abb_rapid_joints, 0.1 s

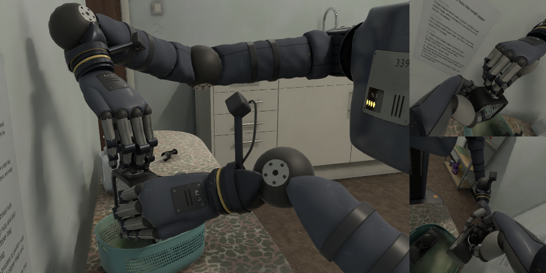R joints 84 8 -63 56 107 -99 -72, 558 12 940, 0 0 -100, -56 83 0, 26, tips 15 26 125, 21 69 126, 4 64 126, -12 61 122, -28 63 109. L joints 27 33 -39 123 15 -53 102, 548 38 886, 33 -83 -44, -94 -35 -4, 34, tips 15 -21 124, 21 -70 126, 4 -70 125, -12 -70 122, -28 -88 110. Torso joints 572. Camera 555 565 1126, -19 -94 -27, -98 20 -3
T_ROB_R: MoveAbsJ [84.3,8.3,-63.4,55.6,107.1,-98.8,-72.2], vmax, fine, tool0;
T_ROB_R: g_MoveTo 25.7;
T_ROB_R: Set_thumb [15.2,25.8,124.6];
T_ROB_R: Set_index [21.1,68.8,125.6];
T_ROB_R: Set_middle [4.1,64.4,126.1];
T_ROB_R: Set_ring [-12.2,61.1,121.7];
T_ROB_R: Set_little [-27.9,63.2,109.2];
T_ROB_L: MoveAbsJ [26.9,33.2,-38.6,123.4,15.5,-52.9,101.9], vmax, fine, tool0;
T_ROB_L: g_MoveTo 34.3;
T_ROB_L: Set_thumb [15.0,-20.9,124.3];
T_ROB_L: Set_index [20.9,-70.4,125.6];
T_ROB_L: Set_middle [4.1,-70.1,125.3];
T_ROB_L: Set_ring [-12.1,-69.5,121.7];
T_ROB_L: Set_little [-27.5,-87.6,109.7];
Set_torso [571.7];

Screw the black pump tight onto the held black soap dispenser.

T_ROB_R: g_MoveTo 7.5;
T_ROB_R: Set_thumb [16.2,42.8,120.6];
T_ROB_R: Set_index [21.1,59.7,123.6];
T_ROB_R: Set_middle [4.1,62.4,124.1];
T_ROB_R: Set_ring [-12.2,61.7,121.7];
T_ROB_R: Set_little [-27.9,62.8,109.2];
T_ROB_L: MoveAbsJ [26.8,33.3,-38.6,123.5,15.5,-52.8,101.9], vmax, fine, tool0;
T_ROB_L: g_MoveTo 19.3;
T_ROB_L: Set_thumb [17.7,-55.9,112.3];
T_ROB_L: Set_index [19.9,-51.5,120.3];
T_ROB_L: Set_middle [4.0,-60.2,122.0];
T_ROB_L: Set_ring [-11.7,-64.9,120.8];
T_ROB_L: Set_little [-27.6,-88.5,109.8];
